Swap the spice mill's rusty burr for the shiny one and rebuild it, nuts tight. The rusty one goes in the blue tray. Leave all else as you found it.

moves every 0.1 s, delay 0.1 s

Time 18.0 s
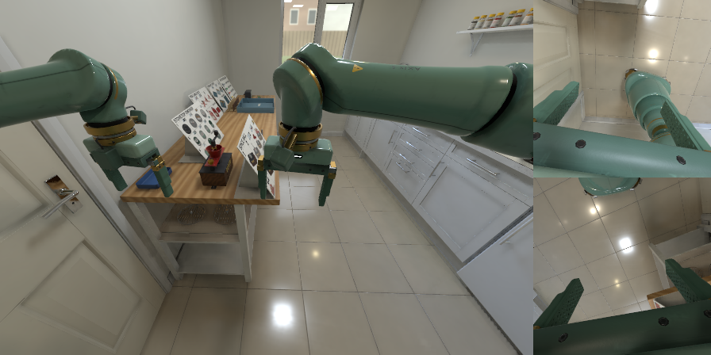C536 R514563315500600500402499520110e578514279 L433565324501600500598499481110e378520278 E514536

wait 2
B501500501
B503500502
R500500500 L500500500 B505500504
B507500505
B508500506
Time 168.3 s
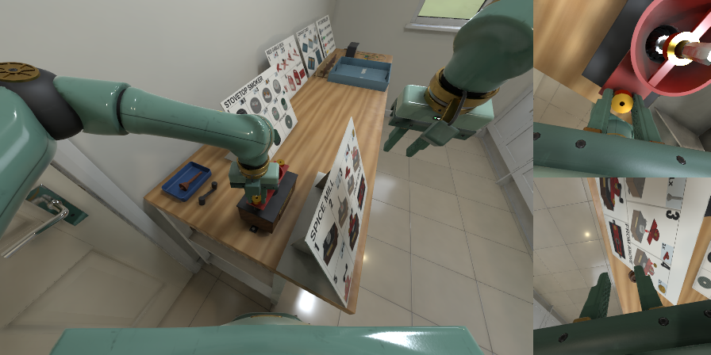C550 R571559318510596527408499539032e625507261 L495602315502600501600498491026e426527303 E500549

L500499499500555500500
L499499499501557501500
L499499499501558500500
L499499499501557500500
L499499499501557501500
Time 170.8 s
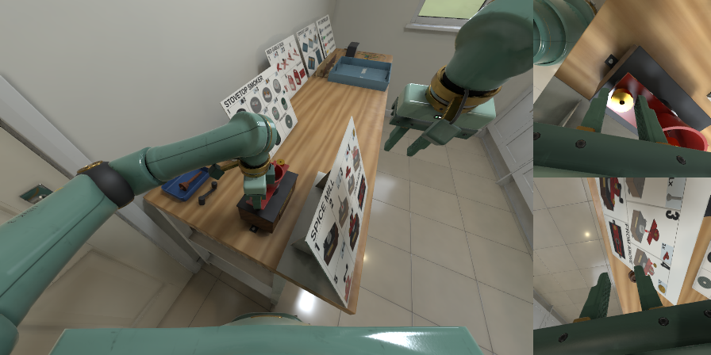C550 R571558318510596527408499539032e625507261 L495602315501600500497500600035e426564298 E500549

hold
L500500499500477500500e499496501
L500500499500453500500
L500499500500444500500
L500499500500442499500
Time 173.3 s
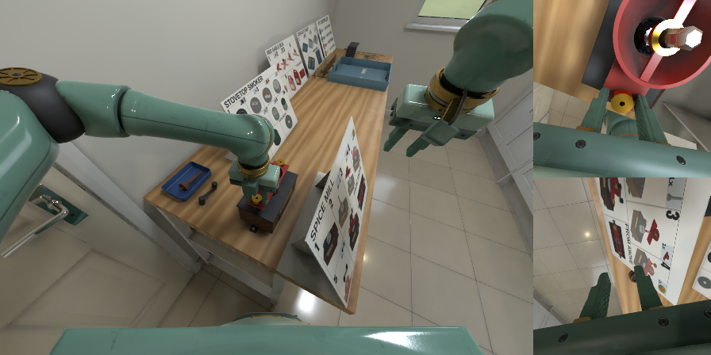C550 R571559318511596527408499539032e625507261 L495602315502600501599498483035e426527303 E500549

L500499500500442500500
L500499500500447499500
L500499500500466499500
L500499499500487500500
hold
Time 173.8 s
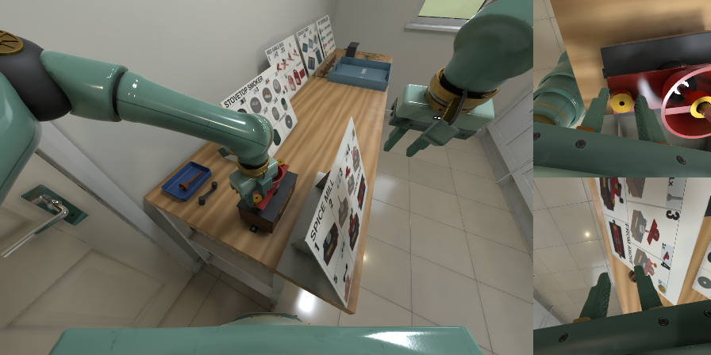C549 R571559318511596527408499539032e625507262 L495602315502600501573498568035e429518302 E500549

L500500500500501500465
L500500500
hold
hold
L500500500500504500500
L500500500500523500500
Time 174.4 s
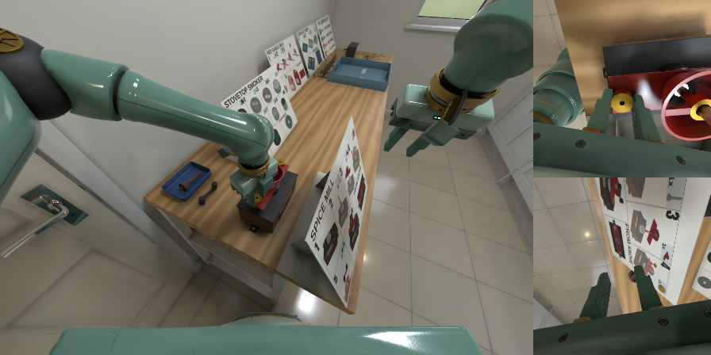C549 R571559318511596527408499539032e625507262 L495602315501600501572498569027e429518302 E500549

L500500500500544500500
L500500499500555500500
L500500499500557500500
L500500499501557500500
L500500499501557500500
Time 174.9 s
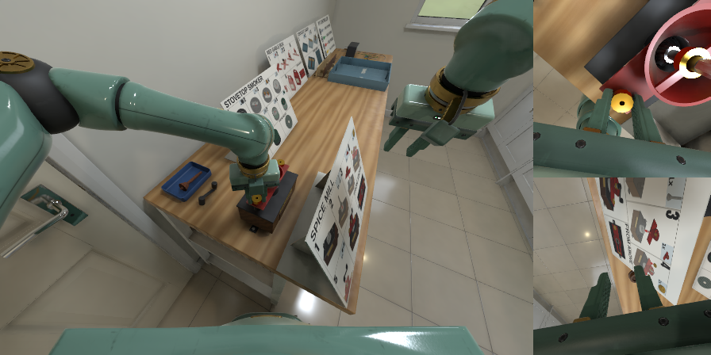C550 R571559318510596527408499539032e625507261 L495602315502600500600498502027e427525303 E500549

L499500499501558500500e496522501
L499500499501558501500
L499500499501557501500
L499500500501557500500
L499500500501557500500
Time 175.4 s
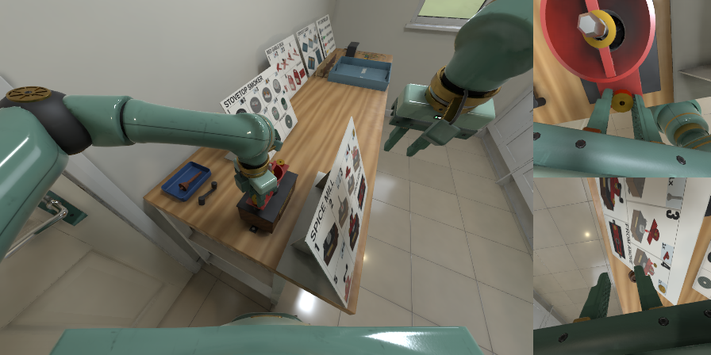C550 R571558318510596527408499539032e625507261 L495602315502600500552499414027e424534303 E500549

L499500500501557501500
L499500500501557501500
L500500500501557500500
L500500500501557500500e499519498
L500500500502557500500
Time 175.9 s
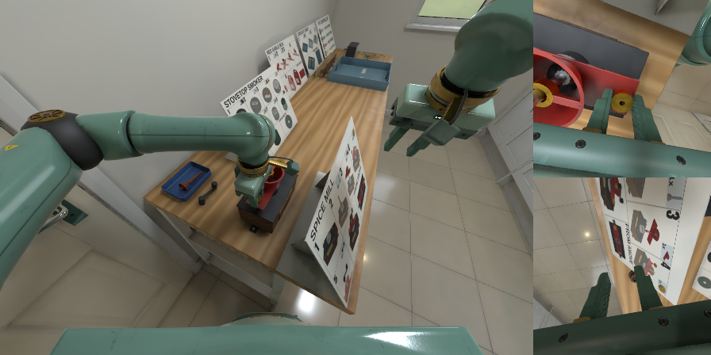C549 R571558318510596527408499539032e625507261 L495602315501600500452500412027e423543303 E500549

L500500500502557500500
L500500500501557499500
L500500500501558499500
L500500500501558500500e501519496
L500499500501557500500
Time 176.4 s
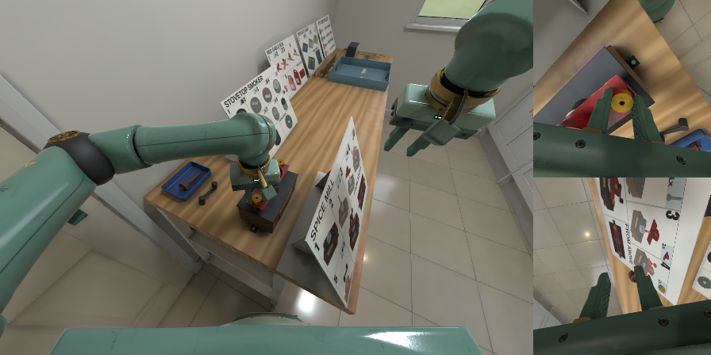C549 R571558318510596527408499539032e625507261 L495602315501600500400501498027e423551302 E500549

L500499500501557500500
L500499500501557500500
L500499500501558500500e504519495
L500499500501558500500
L500499500501553500510
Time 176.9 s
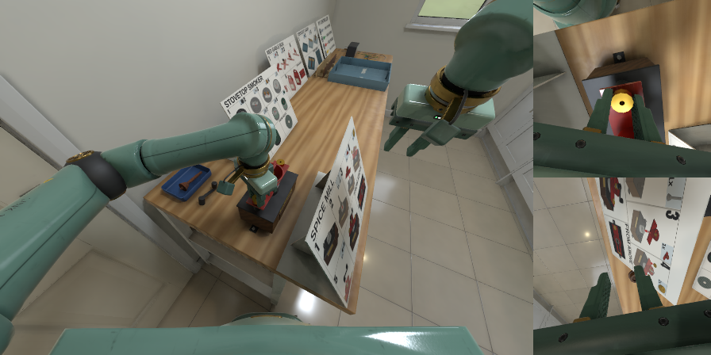C550 R571558318510596527408499539032e625507261 L495602315501600500448501586026e425560300 E500549

L501499500501533500508
L501500499500513500500
hold
hold
hold
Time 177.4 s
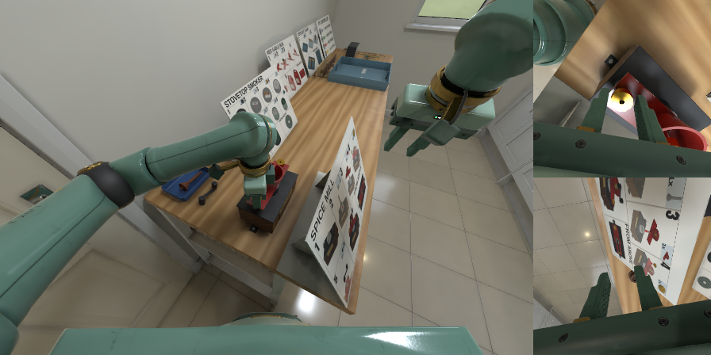C550 R571558318510596527408499539032e625507261 L495602315501600500497500600034e426564298 E500549

L499500499500477499500
L500500499500454499500e495489503
L500499500500443500500
L500499500499442500500
L500499500499443500500e496485504
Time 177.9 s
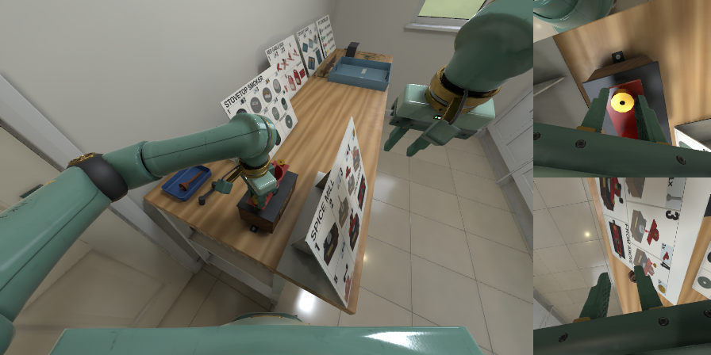C550 R571558318511596527408499539032e625507261 L495602315501600501438500578034e425560300 E500549

L499499499500442499500
L499500499500442500500
L500499500499443500500
L501499500499443499500
L500499499500443499500
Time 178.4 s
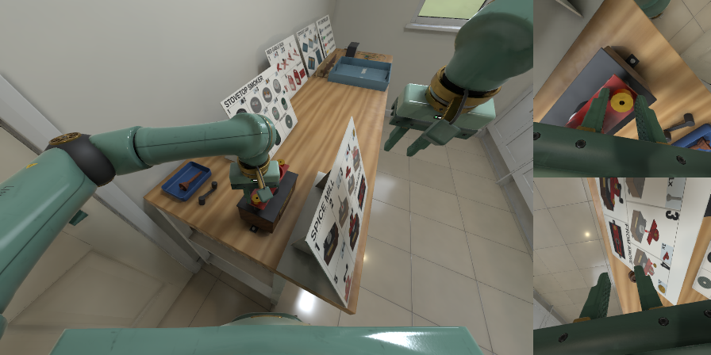C550 R571558318511596527408499539032e625507261 L495602315501600500401501485034e423551302 E500549

L499499499500443500500e499486502
L499499500499443500500
L500500500499442499500
L500500500499442499500
L500499499499443500500
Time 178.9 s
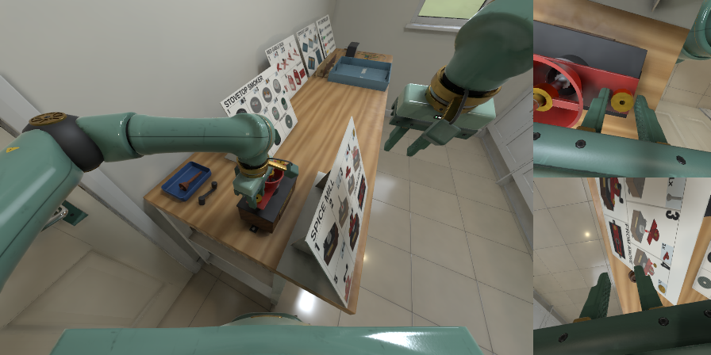C550 R571558318511596527408499539032e625507261 L495602315502600501464501407034e423543303 E500549

L500499499499443500500
L500499500499444500500
L500499500500444500500
L500499500500443500500e502486500
L500499499500442499500
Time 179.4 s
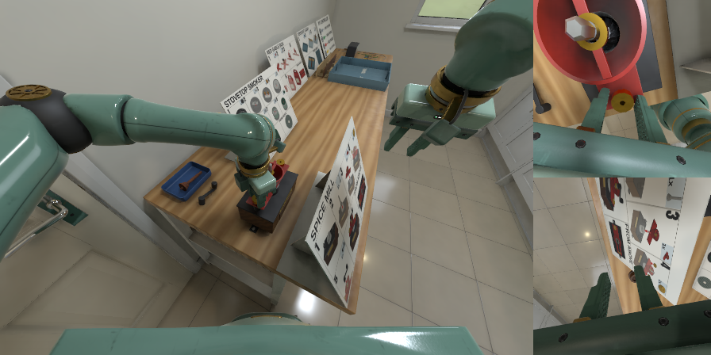C550 R571558318511596527408499539032e625507261 L495602315501600501562500422034e424533303 E500549

L500500499499443499500
L499499500499444499500
L500499500499443500500
L500499499499442500500
L500499499500443500500
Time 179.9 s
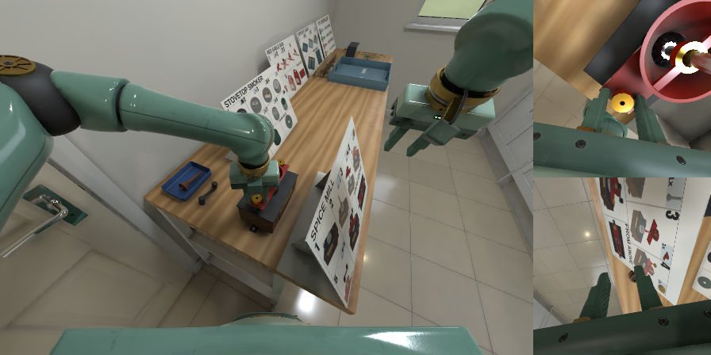C550 R571558318511596527408499539032e625507261 L495602315501600500599499515034e427525303 E500549

L500499500500446499500
L500500500500466499500
L499500500500487500500
L500499499
L500499499500500500465
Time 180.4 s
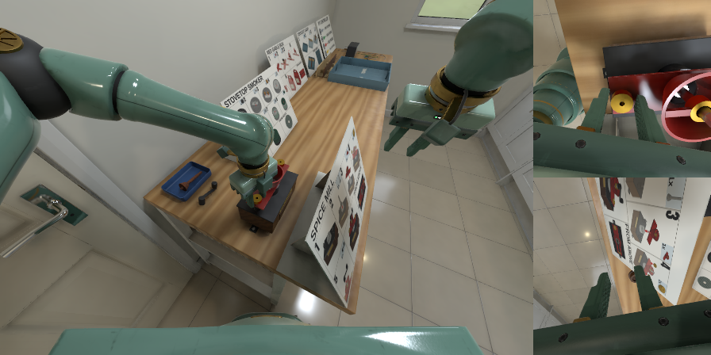C550 R571558318511596527408499539032e625507261 L495602315501600501572499570034e429518302 E500549

hold
hold
hold
L500500500500504500500
L500500500500524500500
L500500499500545500500
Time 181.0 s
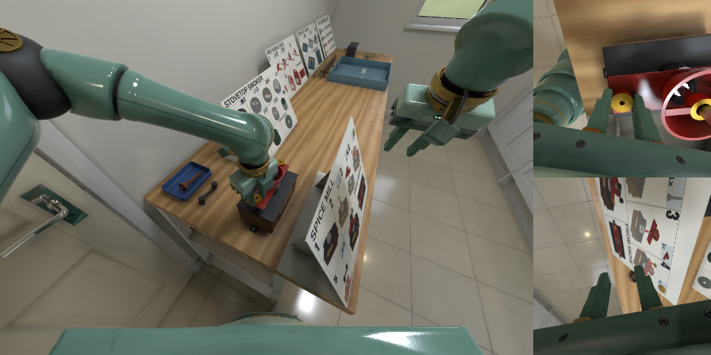C549 R571558318511596527408499539032e625507261 L495602315501600501576499565027e429518302 E500549

L500500499500555500500
L500500499501557500500
L500500499501557500500
L500500499501557500500
L499500499500557500500e495522501
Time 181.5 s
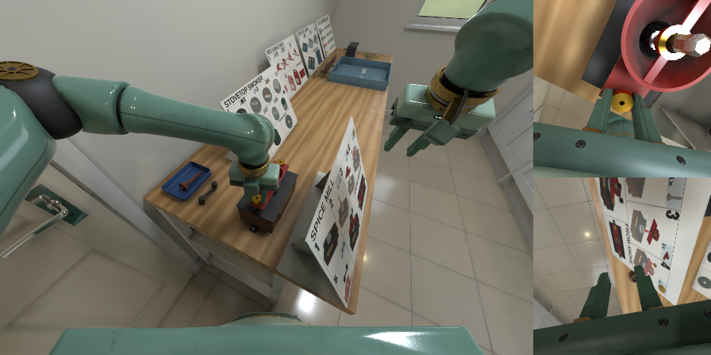C550 R571558318510596527408499539032e625507261 L495602315502600501596499472027e426526303 E500549

L499500499501558500500
L499500499501558500500
L499500499501557501500
L499500499501557501500
L499500500501557501500
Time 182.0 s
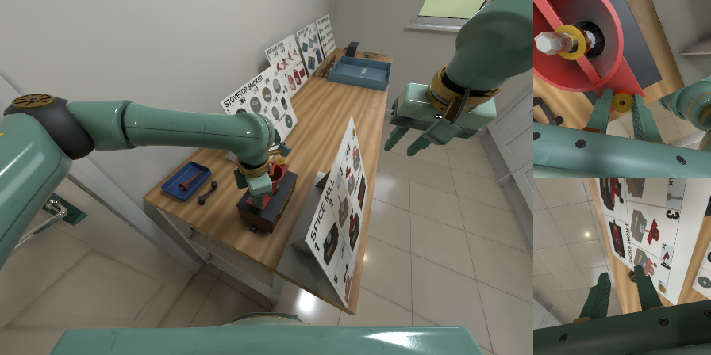C550 R571558318510596527408499539032e625507261 L495601315502600500524500403027e423536303 E500549

L499499500501558501500
L499499500501557500500
L499499500502557500500
L499499500502557500500e500519497
L499499500502557500500
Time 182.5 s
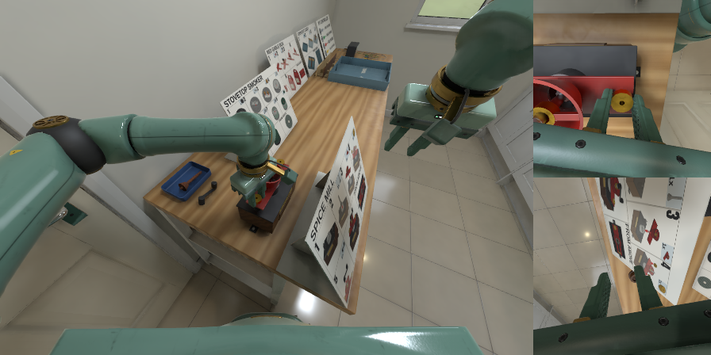C550 R571558318510596527408499539032e624507261 L495602314501600500427501432027e423544303 E500549

L500499500501557500500
L500499500501557500500
L500499500501556500500
L500499500501557499500
L500499500501558499500e502520495
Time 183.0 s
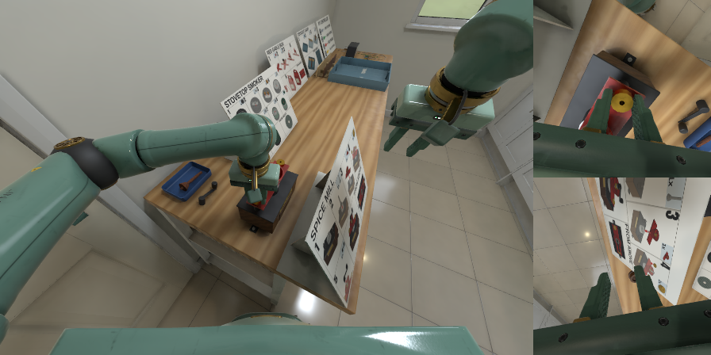C550 R571559318510596527408499539032e625507261 L495602315501600500404501528027e424553301 E500549

L500499499501558500500
L500500499501553500500
L500500499500535500500
L500500499500514500500
hold
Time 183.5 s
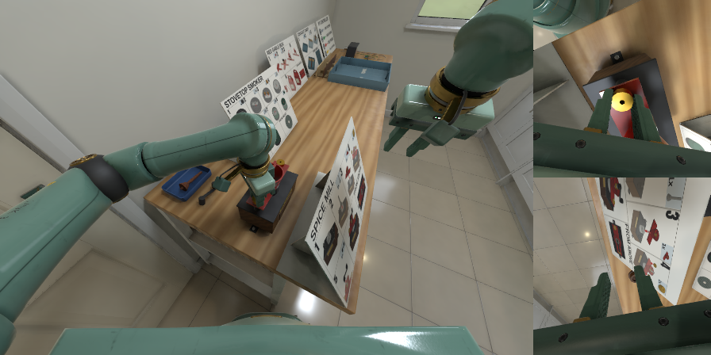C549 R571559318511596527408499539032e625507262 L495602315501600500454500589025e425561300 E500549

hold
L500500499500514500500
L500500499500523500500
L500500499500519500500
hold
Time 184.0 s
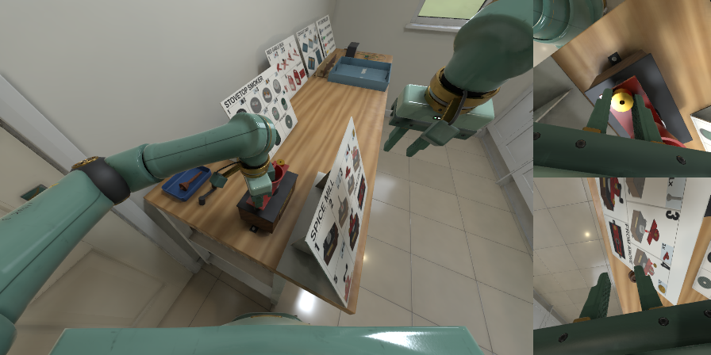C550 R571559318511596527408499539032e625507261 L495602315501600500472500596027e425562299 E500549

hold
hold
L500500500500501500511
hold
hold
hold
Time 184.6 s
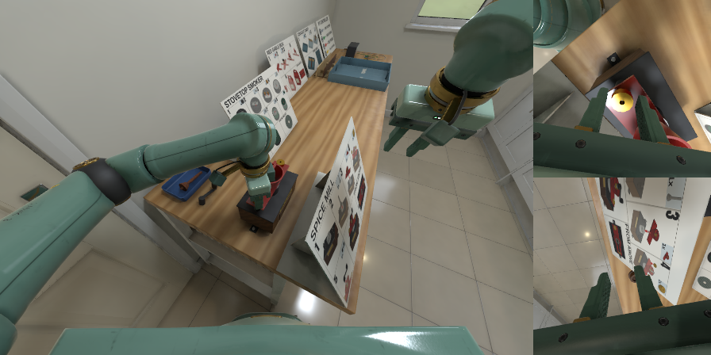C550 R571559318511596527408499539032e625507261 L495602315501600500475500597038e425562299 E500549

L500499499
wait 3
L499489500
L498479500500497500500e498486505
L494479502500486500500
L488486504500473500500
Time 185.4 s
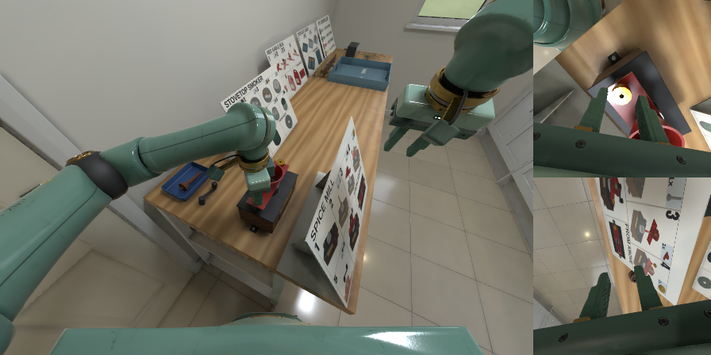C549 R571558318511596527408499539032e625507261 L495596315502600500472500596038e425559300 E500549

L481493507500462500500
L476498509500454500510
L474502510500450500500
L474505509500449500500
L475506509500449500500e479493493
